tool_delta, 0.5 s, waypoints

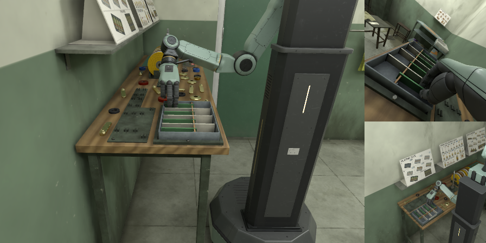R -33 370 960, -1 99 -12, 0 -12 -99, 0, tips 19 46 148, 31 63 150, 8 64 149, -14 52 67. Base. Camera 407, 1 43 90, 100 -2 0

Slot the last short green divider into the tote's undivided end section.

R500500504499500500500t500499500i500501500m499500500r500499501
